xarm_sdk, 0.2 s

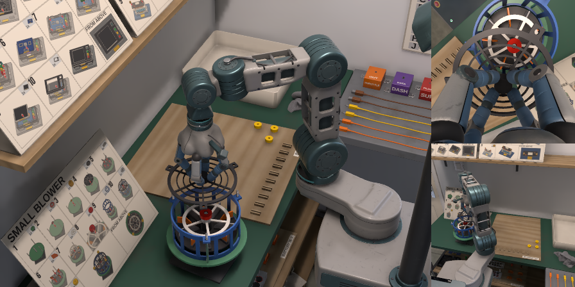R 468 132 1089, 1 -1 -100, 99 14 0, 24, tips 0 -20 158, 21 0 157, 0 23 158, -22 0 158. Base. Camera -26 1258 2218, 29 -71 -64, -93 -36 -2
arm.set_servo_cartesian([468.5, 131.6, 1089.1, 179.8, 0.6, 98.3])
arm.set_gripper_position(128)
arm.move_thumb(0.0, -20.5, 157.6)
arm.move_index(21.2, 0.0, 157.0)
arm.move_middle(0.0, 22.7, 157.5)
arm.move_ring(-22.3, 0.0, 157.6)
base.move(0.0, 0.0, 0.0)

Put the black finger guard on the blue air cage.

arm.set_servo_cartesian([447.6, 172.8, 1078.1, 180.0, 0.3, 98.3])
arm.set_gripper_position(50)
arm.move_thumb(0.0, -12.5, 154.0)
arm.move_index(11.9, 0.0, 153.1)
arm.move_middle(0.0, 11.5, 152.9)
arm.move_ring(-10.6, 0.0, 152.2)
